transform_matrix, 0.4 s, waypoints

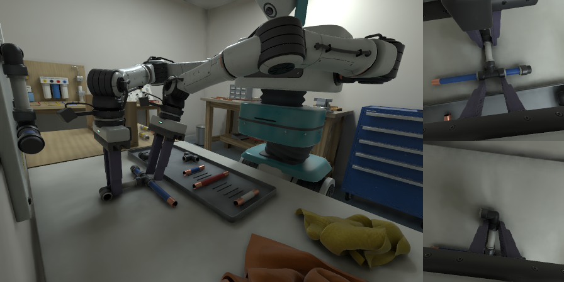R 569 -157 15, 1 0 -100, -3 -100 0, 25. L 456 -156 23, 31 -1 -95, -1 -100 0, 38. Base. Camera 715 339 282, -68 -68 -27, -72 69 5
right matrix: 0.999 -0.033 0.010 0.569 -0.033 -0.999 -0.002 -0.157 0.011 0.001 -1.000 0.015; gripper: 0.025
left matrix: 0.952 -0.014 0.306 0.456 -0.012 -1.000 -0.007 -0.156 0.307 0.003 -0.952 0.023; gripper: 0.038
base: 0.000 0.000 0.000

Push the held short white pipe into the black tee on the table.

right matrix: 0.999 -0.034 0.008 0.566 -0.033 -0.999 -0.003 -0.157 0.008 0.003 -1.000 0.014; gripper: 0.000
left matrix: 0.951 -0.012 0.308 0.454 -0.011 -1.000 -0.005 -0.156 0.308 0.001 -0.951 0.046
